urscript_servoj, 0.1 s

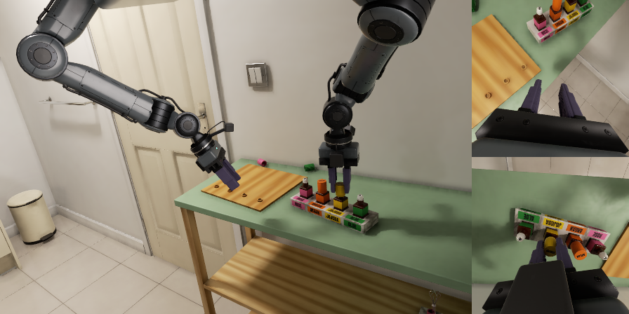R joints 47 15 -98 67 -54 -30 -81, 377 -72 92, 0 0 -100, -58 81 0, 24. L joints -53 -3 -6 108 -12 -30 153, 156 115 126, 42 -29 -86, -57 -82 0, 36. Torso joints 757. Base. Camera -231 -683 538, 42 83 -36, 86 -50 -14
servoj([0.8175, 0.2556, -1.7019, 1.1642, -0.9430, -0.5279, -1.4108]) # right
rq_move(190) # right
servoj([-0.9163, -0.0499, -0.1116, 1.8894, -0.2011, -0.5246, 2.6749]) # left
rq_move(157) # left
set_torso([0.757])
set_base([0.000, 0.000, 0.0000])

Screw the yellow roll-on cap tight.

servoj([0.7687, 0.2648, -1.6120, 1.1575, -0.9628, -0.5827, -1.1954]) # right
rq_move(215) # right
set_base([0.000, 0.000, 0.0001])
